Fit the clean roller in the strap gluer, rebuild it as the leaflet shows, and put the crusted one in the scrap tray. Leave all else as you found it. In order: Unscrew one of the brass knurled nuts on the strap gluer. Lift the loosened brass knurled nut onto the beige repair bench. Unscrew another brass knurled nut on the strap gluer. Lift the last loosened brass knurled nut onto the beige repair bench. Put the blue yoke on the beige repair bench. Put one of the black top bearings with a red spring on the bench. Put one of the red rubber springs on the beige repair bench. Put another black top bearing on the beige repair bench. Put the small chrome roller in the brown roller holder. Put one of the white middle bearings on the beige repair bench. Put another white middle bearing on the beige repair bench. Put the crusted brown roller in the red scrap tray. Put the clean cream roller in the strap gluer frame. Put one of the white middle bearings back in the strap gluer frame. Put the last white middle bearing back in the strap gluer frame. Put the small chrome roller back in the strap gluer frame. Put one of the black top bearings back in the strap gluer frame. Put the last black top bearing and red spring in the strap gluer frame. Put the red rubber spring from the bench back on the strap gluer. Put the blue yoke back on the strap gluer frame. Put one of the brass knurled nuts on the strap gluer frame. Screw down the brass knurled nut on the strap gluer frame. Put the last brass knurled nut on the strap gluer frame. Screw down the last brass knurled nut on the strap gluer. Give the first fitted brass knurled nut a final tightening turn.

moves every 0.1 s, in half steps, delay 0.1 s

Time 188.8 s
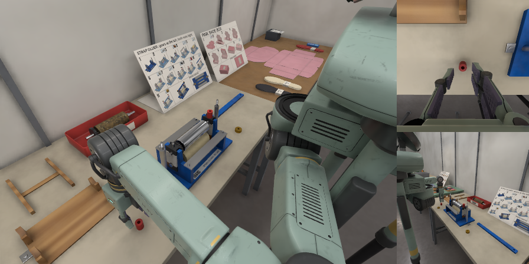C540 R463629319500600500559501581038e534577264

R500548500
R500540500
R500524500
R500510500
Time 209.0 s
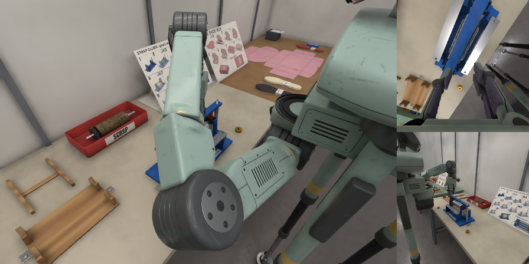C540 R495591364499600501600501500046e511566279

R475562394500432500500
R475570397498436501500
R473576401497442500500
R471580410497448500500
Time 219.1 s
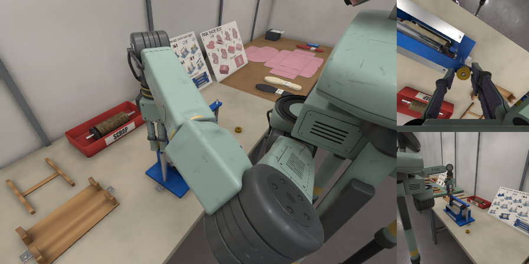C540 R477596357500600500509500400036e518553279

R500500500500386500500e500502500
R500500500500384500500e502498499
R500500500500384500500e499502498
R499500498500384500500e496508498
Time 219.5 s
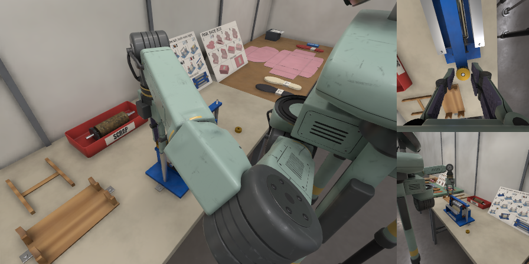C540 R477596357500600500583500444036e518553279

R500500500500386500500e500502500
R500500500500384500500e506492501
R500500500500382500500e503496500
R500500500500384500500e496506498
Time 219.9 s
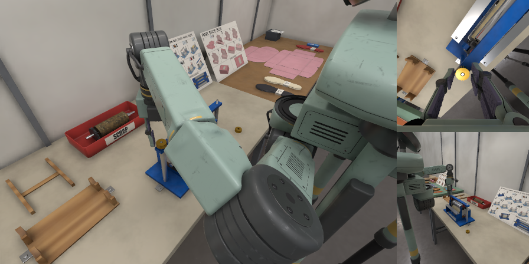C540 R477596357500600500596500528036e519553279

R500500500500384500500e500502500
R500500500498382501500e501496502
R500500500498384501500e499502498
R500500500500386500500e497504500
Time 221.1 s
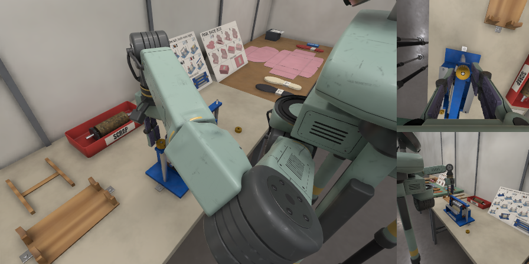C540 R477596357500600500403500522036e519553279

R500500500500478500500
R500500500500540500500
R500500500500594500500
R500500500500616500500e477536499
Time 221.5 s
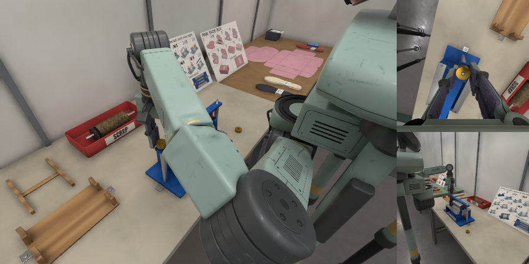C540 R477596357500600500410500545028e515558278

R500500500500616500500e493512500
R500500500500618500500e500500500
R500500500500620500500e498502501
R500500500500616500500e500500500
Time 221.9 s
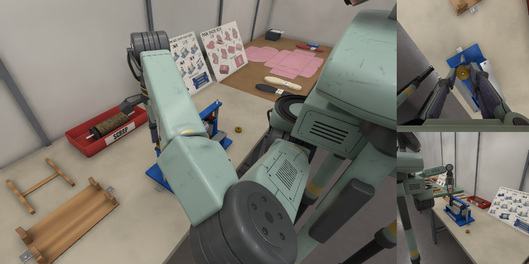C540 R477596357500600500479500598028e514560278

R498500501500616500500e504494499
R500500503500618500500e503494500
R500500503500616500500e496506501
R500500503500620500500e496504501
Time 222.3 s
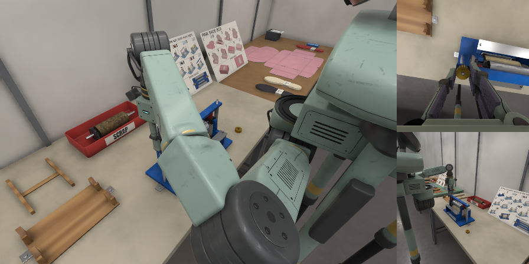C540 R477596357500600500563500577028e514560278

R500500503500618500500e503492500
R500500503500620500500e501494502
R500500503500618500500e494508502
R501500502500616500500e497504502
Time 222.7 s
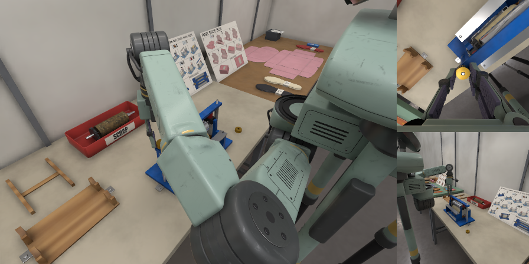C540 R476596357500600500600500499028e514560278

R502500503500616500500e504492502
R502500503500616500500e501494502
R502500503499620498500e494506499
R502500503500620497500e496504501
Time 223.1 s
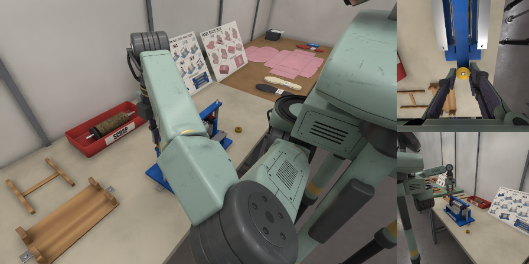C540 R476596357499600500562500421028e514560278

R501500502500618497500e504494499
R501500502500618500500e503496500
R503500500500620500500e496506501
R503500500500616500500e499504498
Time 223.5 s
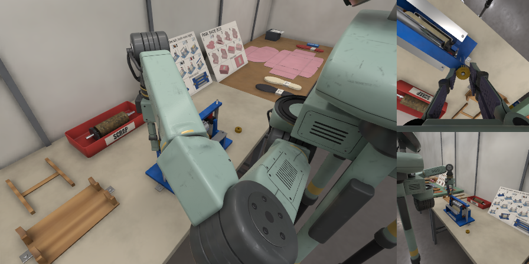C540 R476596357499600500476500403028e514560278

R503500500499608498500e490514500
R503500500499568498500
hold
R501500502500504500500
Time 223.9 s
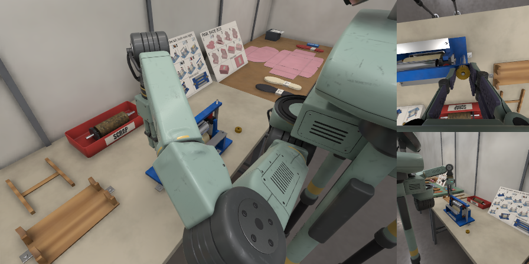C540 R477596357500600500431500428028e512563279

hold
hold
R503500500500494500515
R503500500500482500508
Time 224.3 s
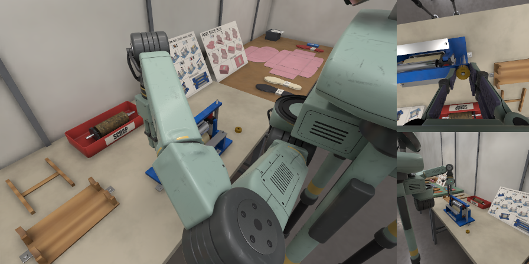C540 R477596357500600500432500427030e512563278

R500500500500444500500e520468500
R498500501500406500500
R500500500500386500500e531452502
R500500500500386500500e516476501
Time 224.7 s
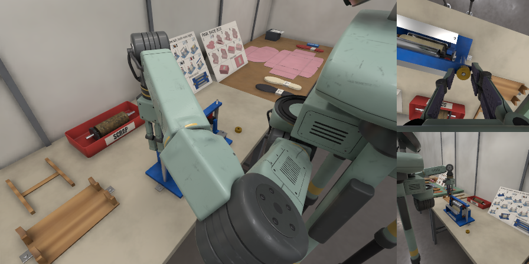C540 R477596357500600500487500401036e518554279

R499500498500386500500e504494499
R499500498500382500500e499504498
R500500500501384502500e502502499
R500500500501386502500e502500499
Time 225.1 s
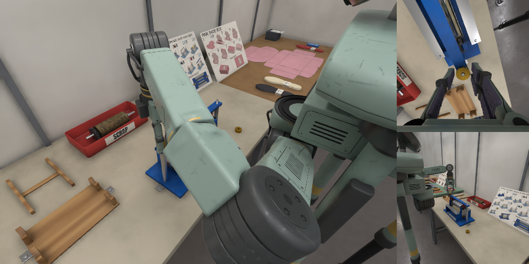C540 R477596357500600500568500426036e518553279

R500500500500384500500e502498499
R500500500500384500500e498502501
R500500500500384500500e494508499
R500500500500386500500e500500500
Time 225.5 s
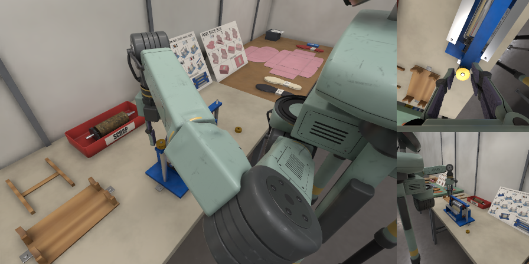C540 R477596357500600500600500506036e518554279

R500500500500384500500e506492501
R500500500500382500500e503496500
R500500500500386500500e496508498
R500500500500384500500e499502498
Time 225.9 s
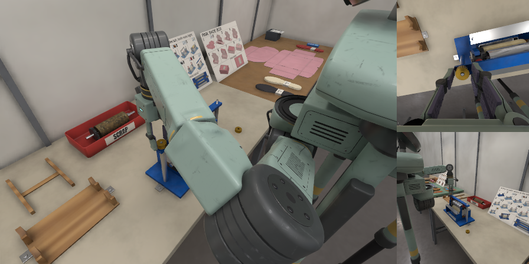C540 R477596357500600500559500581036e518553279

R500500500500384500500e502498499
R502500499500386500500e500500500
R502500499500386500500e498504501
R500500500500382500500e496506501
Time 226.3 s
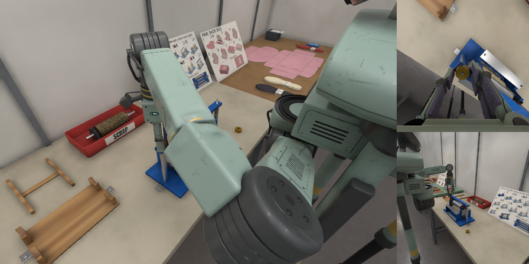C540 R477596357500600500475500597036e518553279

R500500500500384500500e501498502
R500500500500386500500e502494503
R500500500500384500500e500498503
R500500500500392500484e498500501
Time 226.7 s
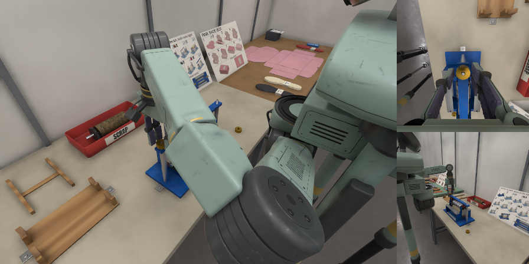C540 R477596357500600500409500542036e519553279

R500500500500426500500e498500501
R500500500500478500500
R500500500500540500500
R500500500500592500500
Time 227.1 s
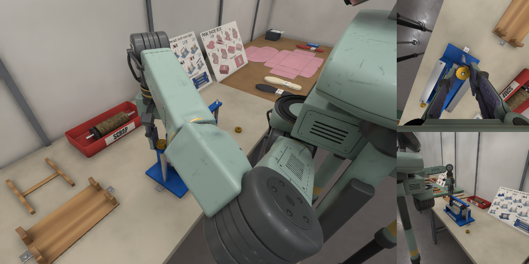C540 R477596357500600500406500533028e517555278

R500500500500616500500e476536500
R500500500500620500500e496506501
R500500500500618500500e501498502
R500500500500616500490e496506501
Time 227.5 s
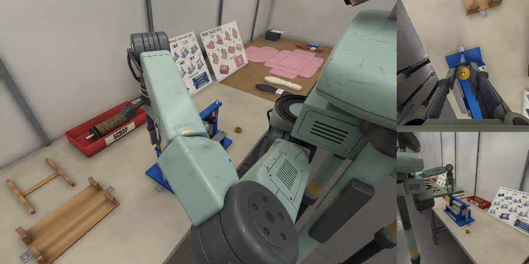C540 R477596357500600500457500590028e515559278

R498500501500620500500e496504501
R500500503500620500500e503492500
R500500503500618500500e503494500
R500500503500618500500e496506501
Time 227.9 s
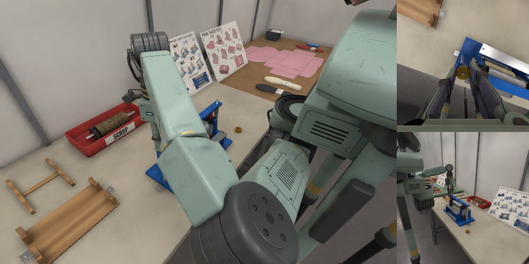C540 R477596357500600500544500590028e515559278

R500500503500620500500e497502502
R500500503500616500500e504490502
R500500503500618500500e501494502
R501500502500616500500e494506502
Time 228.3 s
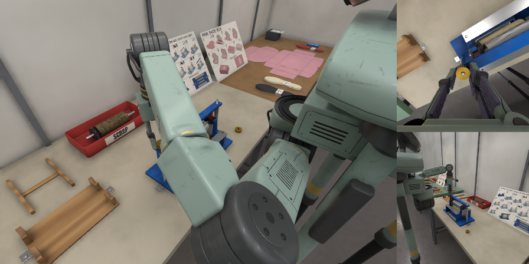C540 R476596357500600500598500521028e515559278

R502500503500616500500e497502502
R502500503500616500500e504492502
R502500503500618500500e503496500
R502500503500620500500e496506501
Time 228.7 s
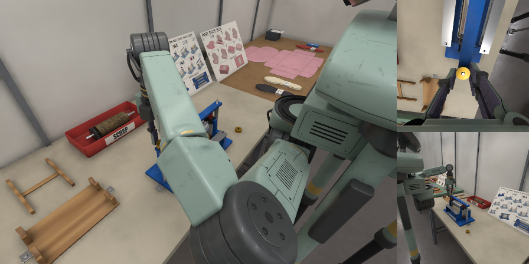C540 R476596357499600500578500437028e515559278

R502500503502618499500e497504500
R501500502500616497500e504492499
R503500500499618498500e503494500
R503500500500616500500e496506501
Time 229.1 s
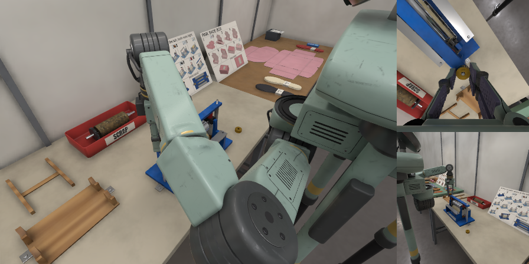C540 R476596357500600500500500400028e515560278

R503500500500620500500e497502502
R503500500499608498500e490512503
R503500500499566498500
R503500500500526500500
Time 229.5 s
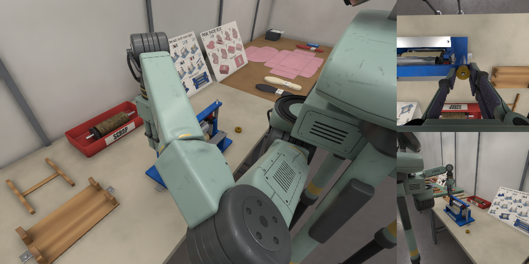C540 R477596357500600500432500426028e513562279

hold
hold
R500500500500500500500
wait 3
R500500500500494500515
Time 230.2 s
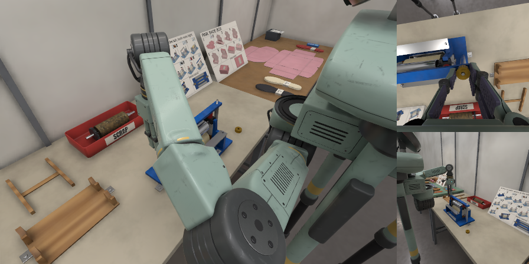C540 R477596357500600500430500428028e512563278

R503500500500482500508
R503500500500444500500
R500500500500404500500e533446501
R499500498500388500500e533450501
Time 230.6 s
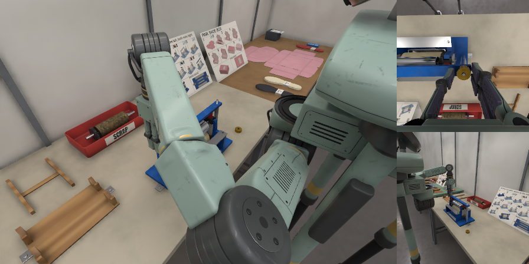C540 R477597357500600500465500406036e516557278

R500498500500384500500e520470503
R500500500502384499500e506492501
R498500501500382500500e496506498
R500500500500384500500e497504500
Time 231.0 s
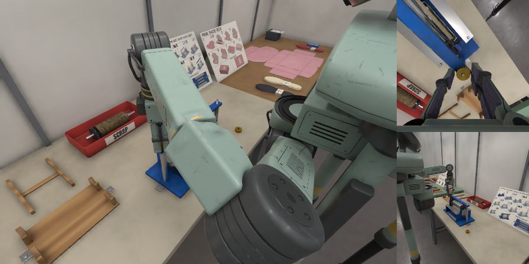C540 R477596357500600500541500409036e518553279

R500500500500386500500e500502500
R499500498500384500500e502500499
R499500498500384500500e499504498
R500500500500384500500e494508499
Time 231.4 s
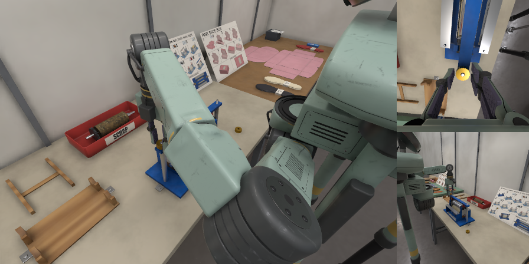C540 R477596357500600500596500474036e518554279

R500500500500386500500e500500500
R500500500500382500500e506492501
R500500500500382500500e503496500
R500500500500386500500e496506501
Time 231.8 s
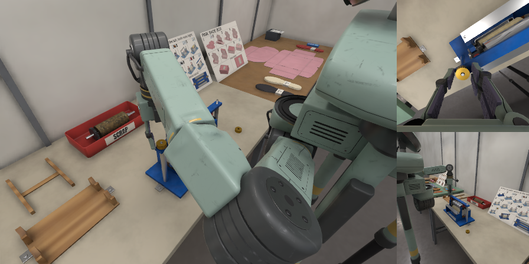C540 R477596357500600500582500557036e519553279

R500500500500384500500e500500500
R500500500500384500500e500498503
R502500499500382500500e498502501
R500500500500384500500e497504500
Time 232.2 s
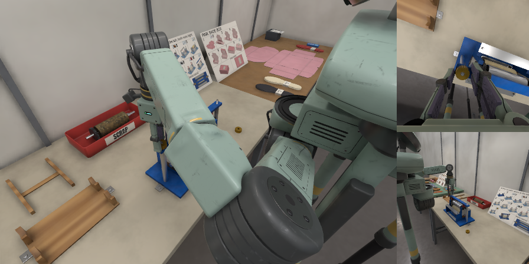C540 R477596357500600500508500600036e518554279

R500500500500384500500e503496500
R500500500500384500500e501496502
R500500500499384498500e498500501
R500500500500384500500e497502502
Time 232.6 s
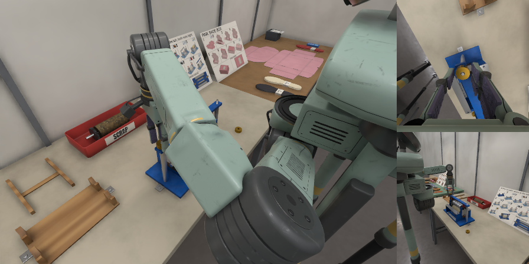C540 R477596357500600500428500569036e519553279

R501500502500390500484e498502501
R503500500500426500500e500500500
R500500500500476500500
R500500500500542500500
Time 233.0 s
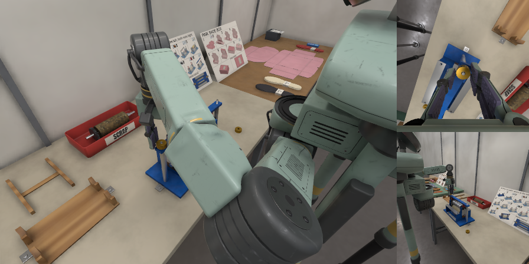C540 R477596357500600500401500511029e518554279

R500500500500592500500
R500500500500612500500e477536499
R500500500500618500500e496506501
R500500500500620500500e501496502
